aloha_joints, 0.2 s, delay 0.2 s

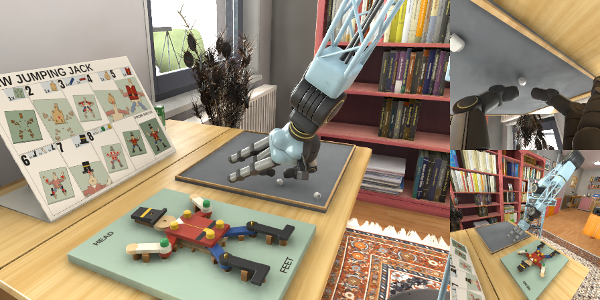R joints -28 62 -36 122 -25 6 46, 570 -194 36, 2 -56 -83, 97 -18 14, 21, tips 0 -23 158, 30 125 157, 0 21 160, -30 121 161. Torso joints 661. Base. Camera 931 579 421, -25 -90 -35, -96 28 -1
[-0.487, 1.073, -0.635, 2.135, -0.443, 0.107, 0.795, 0.14, 0.000, -0.023, 0.158, 0.030, 0.125, 0.157, 0.000, 0.021, 0.160, -0.030, 0.121, 0.161, 0.661, 0.000, 0.000, 0.000]

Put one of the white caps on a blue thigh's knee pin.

[-0.629, 1.210, -0.746, 2.182, -0.476, -0.081, 0.768, 0.14, 0.000, -0.023, 0.158, 0.030, 0.124, 0.157, 0.000, 0.021, 0.160, -0.030, 0.123, 0.158, 0.661, 0.000, 0.000, 0.000]
